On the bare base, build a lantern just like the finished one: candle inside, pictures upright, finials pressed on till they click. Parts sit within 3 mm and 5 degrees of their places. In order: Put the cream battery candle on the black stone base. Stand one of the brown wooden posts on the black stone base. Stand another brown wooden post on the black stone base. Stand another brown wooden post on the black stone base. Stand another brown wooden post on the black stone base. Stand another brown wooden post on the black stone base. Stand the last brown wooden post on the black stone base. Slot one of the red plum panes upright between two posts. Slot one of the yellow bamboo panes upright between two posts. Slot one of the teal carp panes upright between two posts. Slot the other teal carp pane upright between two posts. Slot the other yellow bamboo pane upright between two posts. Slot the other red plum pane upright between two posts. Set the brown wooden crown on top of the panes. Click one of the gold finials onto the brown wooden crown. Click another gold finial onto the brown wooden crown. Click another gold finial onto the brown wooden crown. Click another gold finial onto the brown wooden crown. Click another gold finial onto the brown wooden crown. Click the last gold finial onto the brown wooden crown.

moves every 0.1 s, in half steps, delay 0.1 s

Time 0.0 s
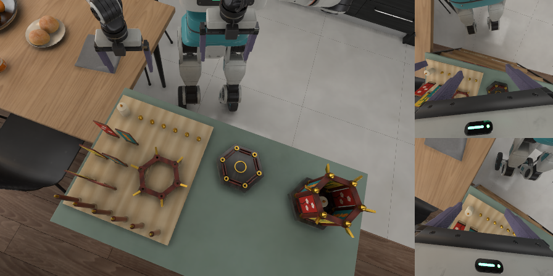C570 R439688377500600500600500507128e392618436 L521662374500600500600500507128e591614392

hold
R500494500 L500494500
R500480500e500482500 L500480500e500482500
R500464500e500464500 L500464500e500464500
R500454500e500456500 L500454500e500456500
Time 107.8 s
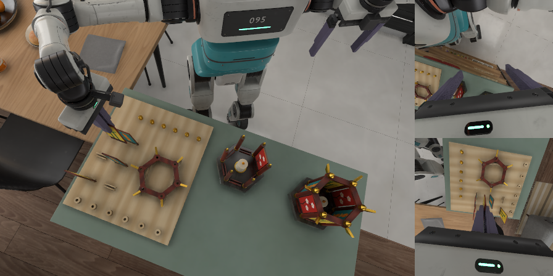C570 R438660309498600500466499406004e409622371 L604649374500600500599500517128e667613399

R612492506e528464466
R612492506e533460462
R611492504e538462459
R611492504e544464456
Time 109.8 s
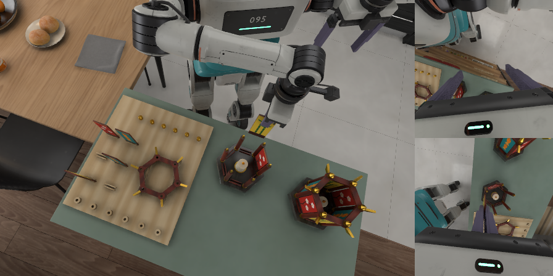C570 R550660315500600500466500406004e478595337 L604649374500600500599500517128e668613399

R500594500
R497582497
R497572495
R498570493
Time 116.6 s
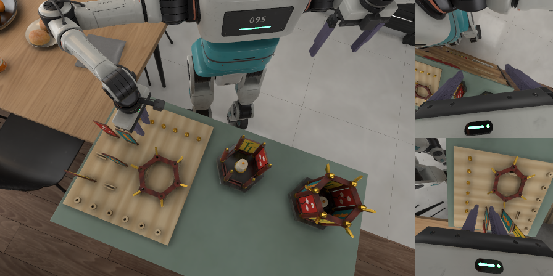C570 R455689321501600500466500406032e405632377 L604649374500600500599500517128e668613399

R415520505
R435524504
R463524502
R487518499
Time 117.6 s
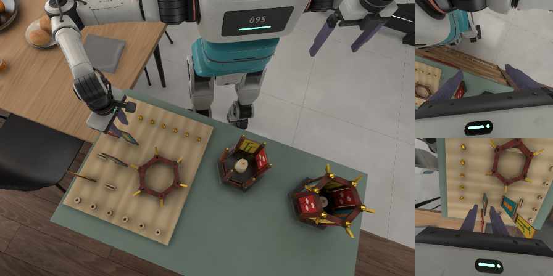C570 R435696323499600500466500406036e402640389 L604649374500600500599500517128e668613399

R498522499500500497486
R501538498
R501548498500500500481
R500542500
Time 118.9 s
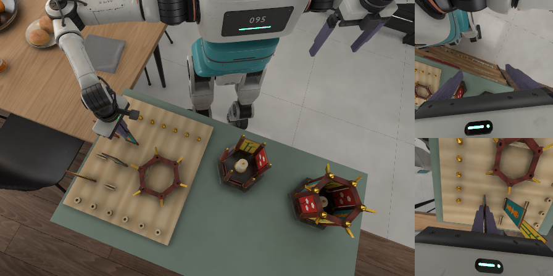C570 R435708322500600500466500406004e402641390 L604649374500600500599500517128e668613399

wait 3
R500486500
R501472498
R507464498500498500500
R515458495500496500500
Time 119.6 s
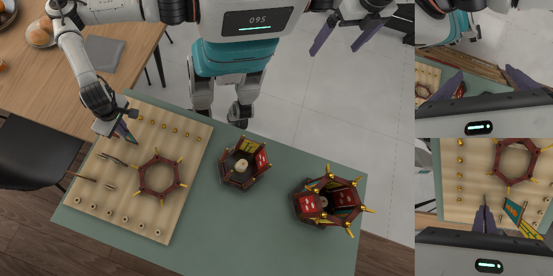C570 R435705322500600500466500406004e402641390 L604649374500600500599500517128e668613399

R540454487500490500500
R567452479500484500500
R583454472500482500500
R590456470501480498500
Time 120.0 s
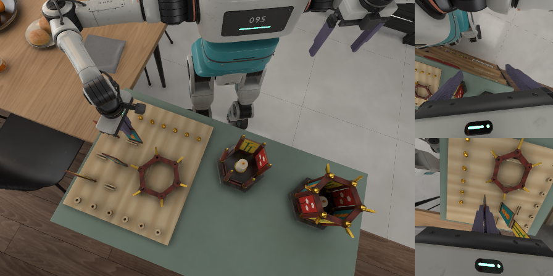C570 R444695320500600500473500404004e403636382 L604649374500600500599500517128e668613399

R594458468501480498500
R594458468500480500500e542446425
R594458468498480499500
R594456468498480499500
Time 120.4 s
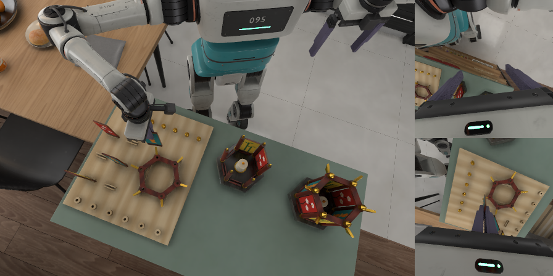C570 R462687314500600501486501401004e411626365 L604649374500600500599500517128e667613399

R593458470500480497500
R593458470498482499500
R593458470500482500500
R594458468500480500500e577458448
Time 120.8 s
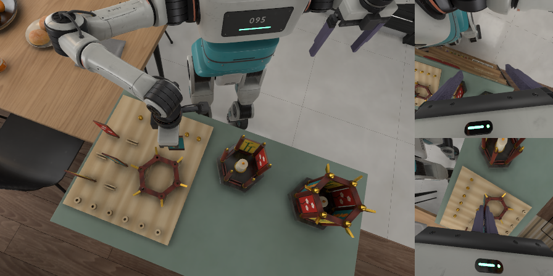C570 R485676306500600500503500400004e425616350 L604649374500600500599500517128e667613399

R593458467498480499500
R593458467498480499500
R593458470498480499500
R594458468498480499500
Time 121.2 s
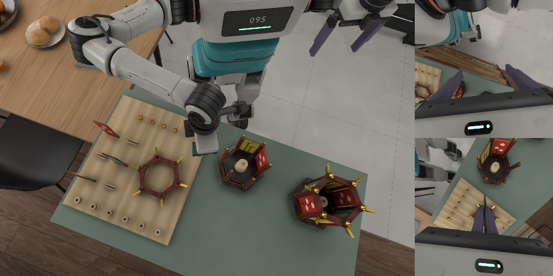C570 R504667300500600501516501401004e444608339 L604649374500600500599500517128e668613399

R594458468498480499500
R594458468498480499500
R592458469497480500500
R592460469497482500500
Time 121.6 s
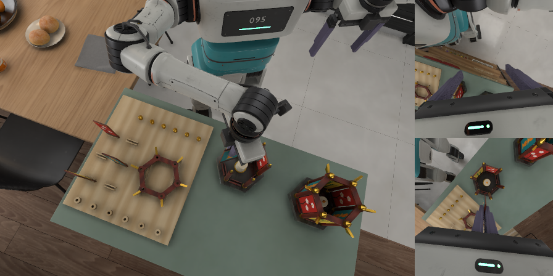C570 R525658293500600501532501405004e466604333 L604649374500600500599500517128e667613399

R589466469498482499500
R582474471498484499500
R568496474497486500500
R554522481497486500500
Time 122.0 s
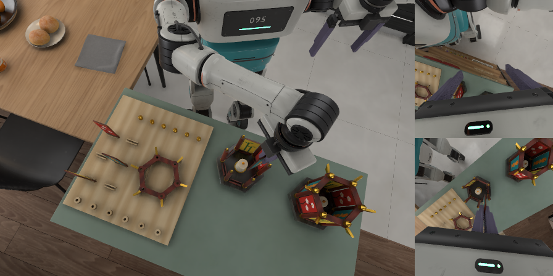C570 R547649286500600501546501411004e493604333 L604649374500600500599500517128e667613399

R534556485497486500500
R516584490498484499500
R504596495498482499500
R498594499500484500500
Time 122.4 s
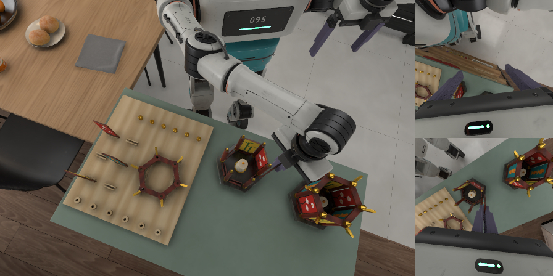C570 R555660283499600500556500417004e502610333 L604649374500600500599500517128e668613399

R499582502501488498500e475528483
R500566503501492498500
R496562505
R495566506
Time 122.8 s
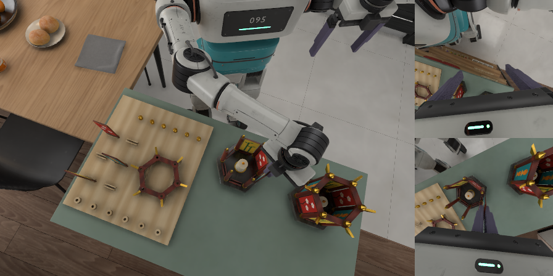C570 R555679283500600500564500423004e496617329 L604649374500600500599500517128e668613399

R493566508
R493564508
R496550505
R499530502
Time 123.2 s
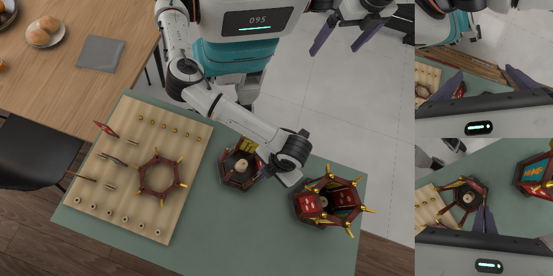C570 R554693285500600500564500423004e491623326 L604649374500600500599500517128e668613399

R499514502
hold
hold
hold
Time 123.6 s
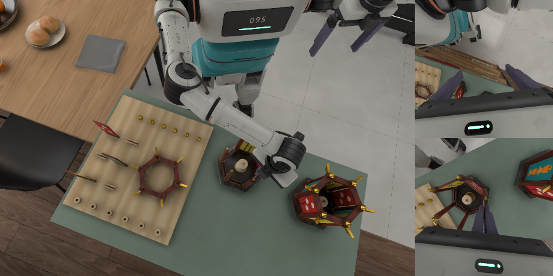C570 R553698285500600500564500423004e491625326 L604649374500600500599500517128e668613399

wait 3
R502502501
R502504504
R502508504
R500508500
R500512500
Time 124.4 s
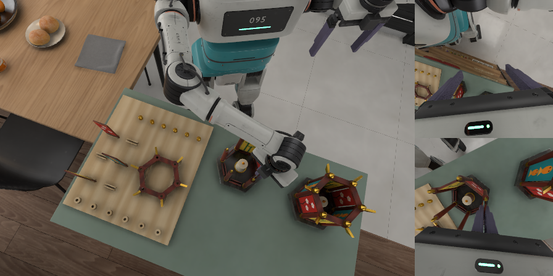C570 R554699286500600500564500423004e491625326 L604649374500600500599500517128e668613399

R500514500
R500516500
R500514500
R500508500
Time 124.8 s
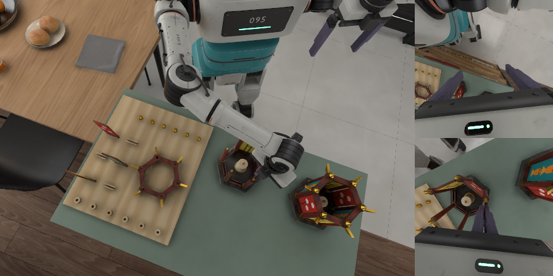C570 R554702286500600500564500423004e491627326 L604649374500600500599500517128e668613399

hold
hold
R500500500500498500510
R500500500500498500505
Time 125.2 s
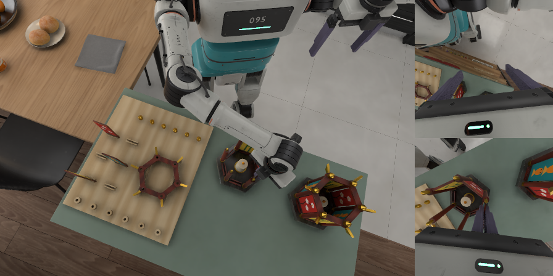C570 R554703286500600500564500423004e491627326 L604649374500600500599500517128e668613399

hold
hold
hold
hold
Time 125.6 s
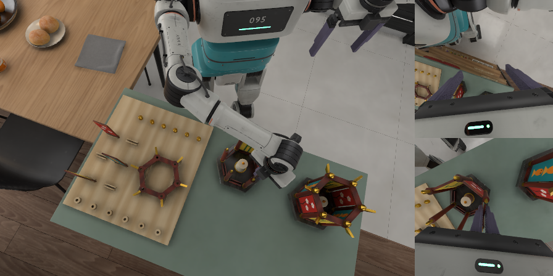C570 R554703286500600500565500424008e491628326 L604649374500600500599500517128e668613399

hold
hold
hold
R500486500
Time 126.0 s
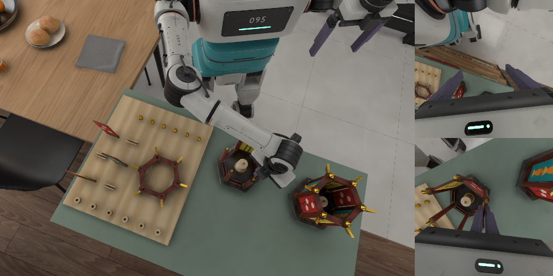C570 R554703286500600500565500424008e491628326 L604649374500600500599500517128e668613399

R500474500
R500468500
R500468500
R500472500
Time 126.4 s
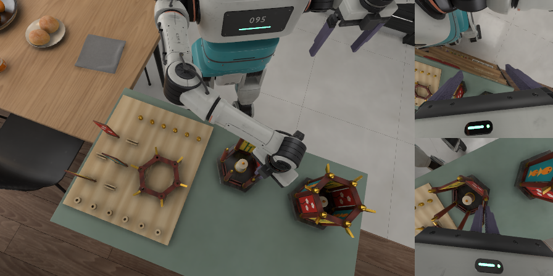C570 R554697286500600500565500424008e491625326 L604649374500600500599500517128e668613399

R500478500
R500482500
R500480500
R500472500500502500500
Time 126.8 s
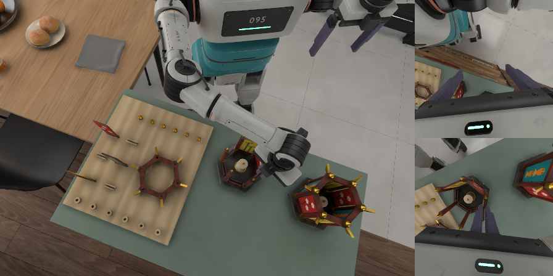C570 R554692286500600500565500424008e491623326 L604649374500600500599500517128e668613399

R496466502
R478470504500506500500
R455476506500512500504
R427486508500518500500
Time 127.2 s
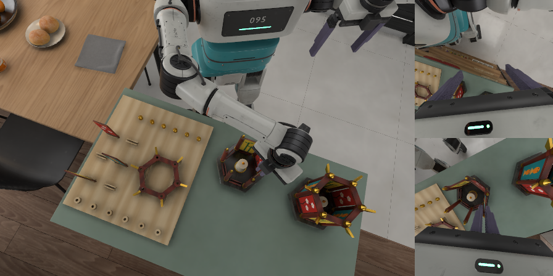C570 R550685286500600500562500421008e489619327 L604649374500600500599500517128e668613399

R406494510500522500507e403482505
R396498512500524500500e397484511
R393500515502524501509e398490519
R392502514502524501500
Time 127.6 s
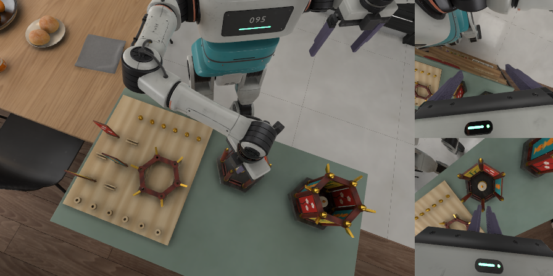C570 R530684288500600499548499412017e468616328 L604649374500600500599500517128e668613399

R393502513502524501500
R393502513502524501500
R392502514502524501505
R392502514502524501500
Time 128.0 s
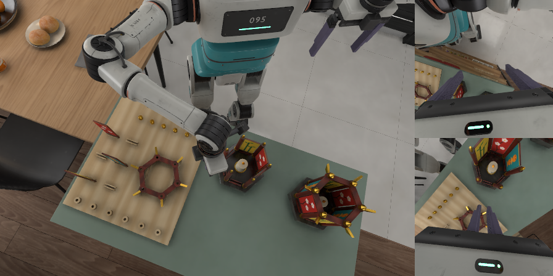C570 R506685291500600499531499405022e447616334 L604649374500600500599500517128e668613399

R392502514502524501500e425506549
R393502513502524501500e431508551
R395500514502524501505e435514552
R393502513502524501500e441520552
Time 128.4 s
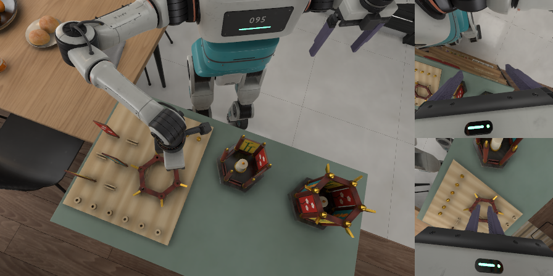C570 R482685294500600499513499401027e429618345 L604649374500600500599500517128e668613399

R393502513502524501500e444518557
R393502513500524500500
R395500514502524501505
R393502513502524501500
